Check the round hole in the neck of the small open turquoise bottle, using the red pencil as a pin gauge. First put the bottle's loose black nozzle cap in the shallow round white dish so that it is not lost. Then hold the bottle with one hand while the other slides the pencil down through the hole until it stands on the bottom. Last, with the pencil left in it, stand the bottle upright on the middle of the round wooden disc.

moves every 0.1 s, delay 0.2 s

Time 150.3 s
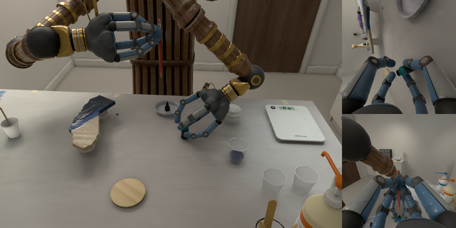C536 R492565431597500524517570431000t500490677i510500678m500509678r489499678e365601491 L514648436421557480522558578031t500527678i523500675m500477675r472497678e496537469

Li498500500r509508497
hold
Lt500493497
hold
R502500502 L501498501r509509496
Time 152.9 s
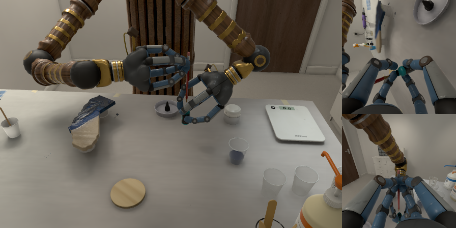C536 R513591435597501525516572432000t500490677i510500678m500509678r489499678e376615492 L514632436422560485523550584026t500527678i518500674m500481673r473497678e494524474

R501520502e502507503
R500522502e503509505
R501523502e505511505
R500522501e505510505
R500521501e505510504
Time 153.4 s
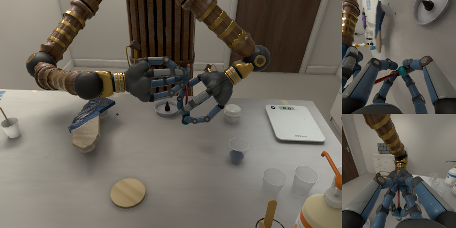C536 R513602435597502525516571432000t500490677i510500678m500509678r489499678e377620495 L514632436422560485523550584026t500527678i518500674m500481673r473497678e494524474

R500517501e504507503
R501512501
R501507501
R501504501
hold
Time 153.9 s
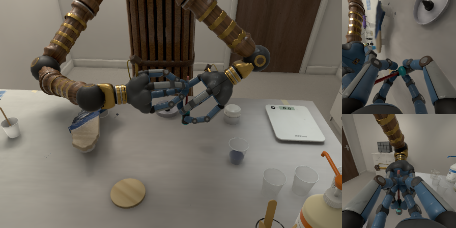C536 R513610435597502525516571432000t500490677i510500678m500509678r489499678e378624497 L514632436422560485523550584026t500527678i518500674m500481673r473497678e494524474

R500500501
R500500501
Lt500493497i501500500m500499501r509508495
hold
Rt500514491i476500483m500476483r524501483
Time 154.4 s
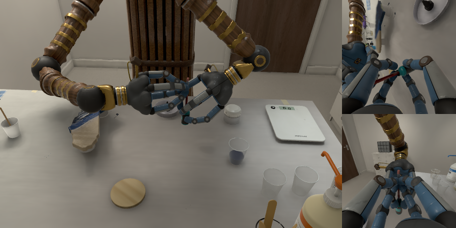C536 R513611435597502525516571432000t500490677i510500678m500509678r489499678e378624497 L514632436422560485523550584027t500528678i518500674m500481673r472498678e494524474

Rt500506495i488500491m500488491r512501491
Rt500496501i503500499m500503499r498501499 Lt500491496i499500500m500501500
Rt500493502i508500501m500508501r493501501
hold
hold
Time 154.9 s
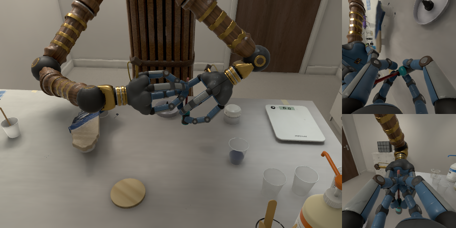C536 R513611435597502525516571432006t500487677i513499677m500512677r487499678e378624497 L514632436422560485523550584027t500527678i518500674m500481674r471498678e494524474

R498499500 Lt500494497i501500500m500499500r510507496
R494498499t500499500 Lm500498500r509507496
R486496498 Li502500501m500498501r508507497
R477494495
R468491493e487493503 Lt500492497i499500500m500501500r510507496
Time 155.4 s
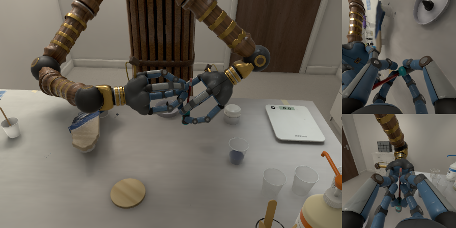C536 R510610435597502525516571432015t500482679i518499679m500517679r482500679e377624498 L515632436422560485523550584028t500527678i519500674m500480674r471498678e494524474

R461488491e484490503 Lt500492496m500502499r511507495
R458485490e484489503 L498499498t500493497i499500499
R458484490e485489502 L494500491t500494497i501500500m500499500r510507496
R465485492e488489500 L487500481t500495498i502500501r509507496
R476489494 L479501470m500498501r509506496
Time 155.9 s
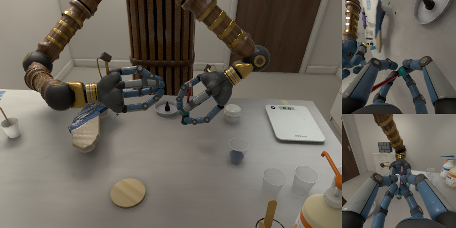C536 R489604429597502524515571431016t500482679i518499679m500517679r482500679e367619501 L513632434422560485523550584026t500527678i518500673m500481674r471498678e493524474

R488493497 L473501462e494504502
R496497499 L471502459500500499500e489514502
L470502457e485522502
L469503457
L469502457t500496498i502500501m500498501r508506497
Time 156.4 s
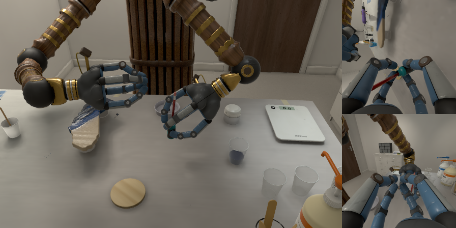C536 R481601427597502525516571432016t500482679i518499679m500517679r482500679e365617501 L499634413422561487524549584028t500527678i520500675m500479675r471498678e488529476

L471503457r507506497
L471504457e505515493
L470505457499499500500e508516491
L471506458t500494497i500500499m500501499r508506496e506524491
L474509461t500493497i499500499r509506496e502536492
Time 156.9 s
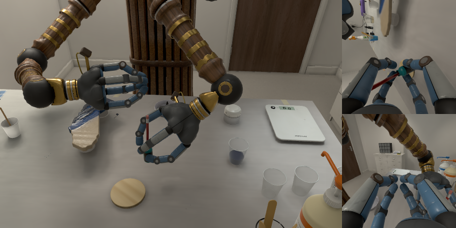C536 R481601427597502525516571432016t500482679i518499679m500517679r482500679e365617501 L482636389422561487524549584031t500528678i521500675m500478675r471499678e488537473

L479511469e502534494
L486510481499499500500t500492496i497500499m500503499r511506495
R501499502 L493506490m500503499r512506495
Li497500499
Lt500493497
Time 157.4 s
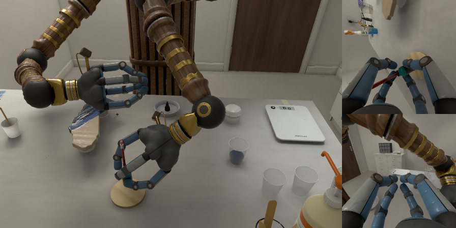C536 R481601427597502525516571432016t500482679i518499679m500517679r482500679e365617501 L471641375422562487524549584027t500527678i519500674m500480674r471498678e490549470

Lr511508495
hold
Lt500494497i501500500m500499500r510508495
Li502500501m500498501r509508496
L502499501t500495498r509507496
hold
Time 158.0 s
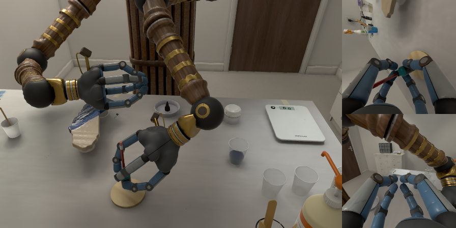C536 R481601427597502525516571432016t500482679i518499679m500517679r482500679e365617501 L471641374423562486524549584027t500527678i518500673m500481674r471498678e489549470

Lt500494497
hold
hold
L501503501498500500500
L502507501497500501500
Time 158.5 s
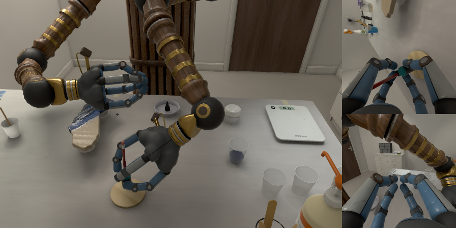C536 R481601427597502525516571432016t500482679i518499679m500517679r482500679e365617501 L471641374423562486524549584028t500527678i519500674m500480674r471498678e489549470

L501511501497500501500t500493497i499500499m500501499r510508495
L501513501
L501509502498500500500
L501504501m500501500
Li499500500m500501500r511508495
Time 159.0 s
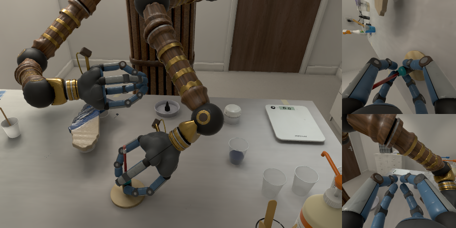C536 R481601427597502525516571432016t500482679i518499679m500517679r482500679e365617501 L471647374422560483524553581027t500527678i518500673m500480674r472498678e489553470

L501500501
hold
hold
Lt500495498r508504497
Lt500498499r503502499
Lt500501500i501500500m500499500r499500500
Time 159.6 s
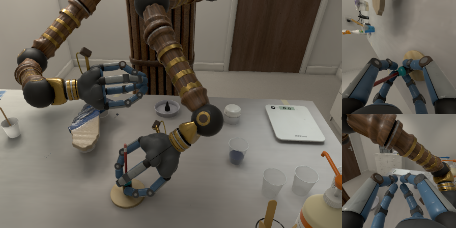C536 R481601427597502525516571432016t500482679i518499679m500517679r482500679e365617501 L471647374422560483524553581026t500527678i518500673m500481674r472497678e489553470

Lt500502500i502500500m500498500r499501500
Lt500503500i503500500m500497500r498501500
Lt500503500i503500500m500497500r497502500
Lt500506500i509500501m500492501r493502500
Lt500512501i517500504m500484504r486503501
Li518500505m500483505r489502501
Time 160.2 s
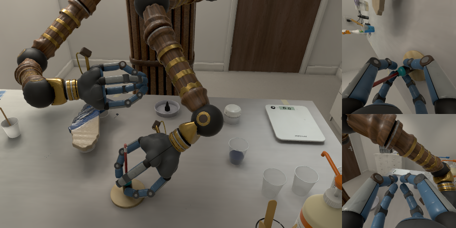C536 R481601427597502525516571432016t500482679i518499679m500517679r482500679e365617501 L472647374422560483524553581032t500531678i520500673m500478673r469497678e489554470

Li514500504m500487504r494501501
Lt500502500i508500502m500492502r499501500
Li504500501
Rt500497500i503501500m500503500r497500500
Rt500492500i509501500m500509500r491500500 L504497502
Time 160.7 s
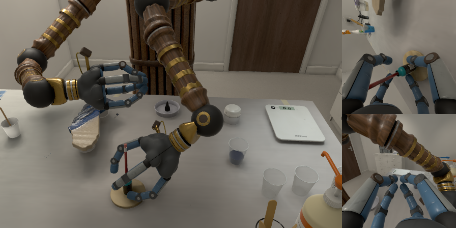C536 R481601427597502525516571432016t500482679i518499679m500517679r482500679e365617501 L471647374422560483524553581062t500542679i540500678m500460678r458500679e489553470

Rt500486500i514500500m500514500r486500500 L508494503
Rt500489500 L514488504i501500500e507494496
L520483505e509490495
L527477506e510488495
Ri501500500 L532473508e511486495
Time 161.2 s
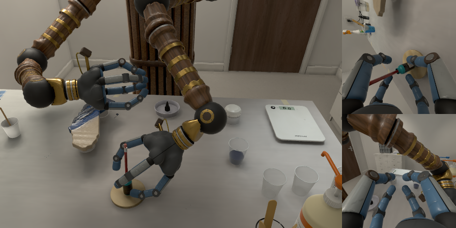C536 R481601427597502525516571432041t500469679i530500679m500530679r470500679e365617501 L476644375422560483523554581063t500542679i541500679m500459679r458500679e490549470

L535468508e512482496
L535465508
L532464508
L528467507
L521475505
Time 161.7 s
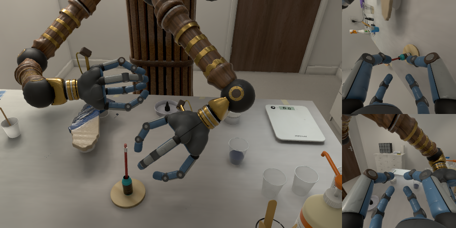C536 R481601427597502525516571432044t500468679i532500679m500531679r468500679e365617501 L493628379422560482523554581063t500542679i542500679m500459679r458500679e494538469

L514484503e510492497
L507492502e508496497
Le505502497
hold
hold
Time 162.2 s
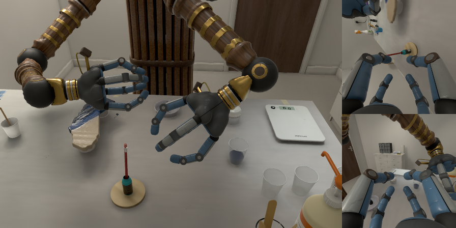C536 R481601427597502525516571432044t500468679i532500679m500531679r468500679e365617501 L501619381422560483524553581063t500542679i542500679m500459679r458500679e497534469

hold
hold
hold
hold
hold
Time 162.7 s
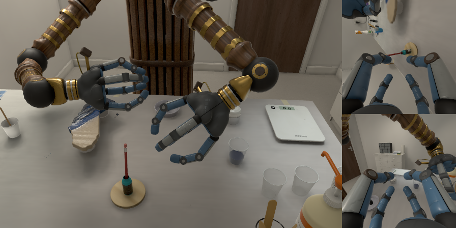C536 R481601427597502525516571432044t500468679i532500679m500532679r468500679e365617501 L501619381422560483524553581063t500542679i542500679m500459679r458500679e497534469

hold
hold
hold
hold
hold
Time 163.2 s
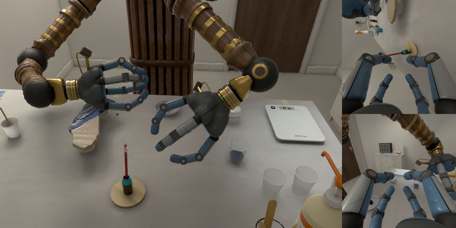C536 R481601427597502525516571432044t500468679i532500679m500531679r468500679e365617501 L501619381422560483524553581063t500542679i542500679m500459679r458500679e497534469

done
